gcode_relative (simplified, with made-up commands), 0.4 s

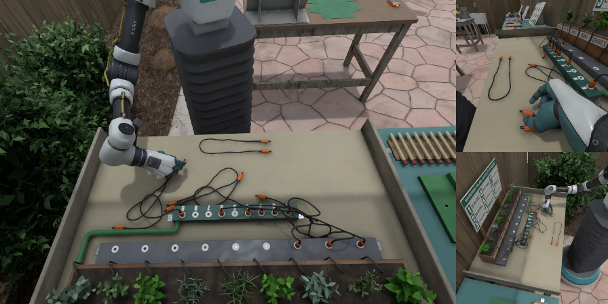R 393 -281 42, -38 44 -82, 76 65 -1, 15, tips 15 25 124, 15 68 125, 7 43 74, -10 40 66, -21 39 59. Base. Camera 893 -241 758, -54 16 -83, 35 94 -4

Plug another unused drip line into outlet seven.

G91 G1 X0.7 Y0.7 Z-2.8 A0.0 B0.0 C0.0 S12.0
M100 (thumb) 0.1 2.3 0.3
M100 (index) 0.1 -1.2 0.0
